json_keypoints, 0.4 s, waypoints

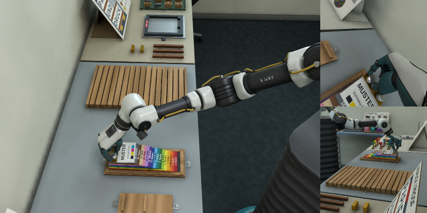R 489 -559 885, 0 0 -100, 99 -17 0, 4, tips 3 33 124, 25 59 126, 7 45 70, -10 41 62, -22 41 56. Base. Camera 747 57 1853, -41 -54 -74, -79 61 0
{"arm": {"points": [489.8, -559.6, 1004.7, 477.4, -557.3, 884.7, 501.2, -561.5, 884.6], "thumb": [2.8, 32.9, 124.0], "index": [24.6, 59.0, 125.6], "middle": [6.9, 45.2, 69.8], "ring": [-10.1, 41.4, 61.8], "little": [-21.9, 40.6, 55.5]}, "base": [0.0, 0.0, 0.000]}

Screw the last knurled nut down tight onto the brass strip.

{"arm": {"points": [490.1, -560.5, 1004.2, 479.8, -558.7, 884.3, 499.5, -562.2, 884.2], "thumb": [18.5, 40.1, 121.8], "index": [17.0, 52.8, 122.5], "middle": [6.9, 45.1, 69.9], "ring": [-10.2, 41.4, 62.0], "little": [-21.3, 40.7, 55.1]}, "base": [-0.1, -0.1, 0.000]}
